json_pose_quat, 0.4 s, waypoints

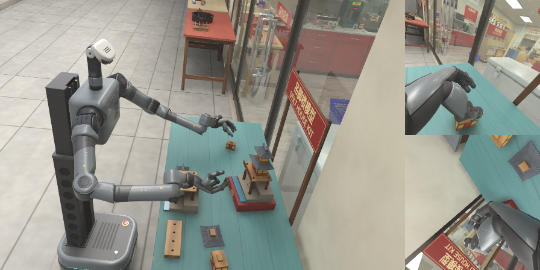R 697 -337 352, 81 33 49, 54 -5 -84, 29, tips 17 24 123, 26 70 125, 6 70 124, -13 40 66. L 789 392 126, 77 -20 -61, -25 -97 -1, 47, tips 17 -15 123, 26 -78 124, 6 -78 125, -13 -40 67. Base. Camera 561 -1429 1273, 2 84 -55, 99 5 11
{"right": {"position": [0.697, -0.337, 0.352], "rotation": [0.650, -0.450, 0.226, -0.569], "gripper": 0.029, "thumb": [0.017, 0.024, 0.123], "index": [0.026, 0.070, 0.125], "middle": [0.006, 0.070, 0.124], "ring": [-0.013, 0.040, 0.066]}, "left": {"position": [0.789, 0.392, 0.126], "rotation": [0.054, 0.888, -0.117, 0.441], "gripper": 0.047, "thumb": [0.017, -0.015, 0.123], "index": [0.026, -0.078, 0.124], "middle": [0.006, -0.078, 0.125], "ring": [-0.013, -0.040, 0.067]}, "base": [0.000, 0.000, 0.000]}

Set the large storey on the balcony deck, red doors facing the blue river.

{"right": {"position": [0.713, -0.412, 0.395], "rotation": [0.756, 0.007, 0.524, -0.392], "index": [0.025, 0.069, 0.125], "middle": [0.006, 0.069, 0.124]}, "left": {"thumb": [0.017, -0.016, 0.123]}}
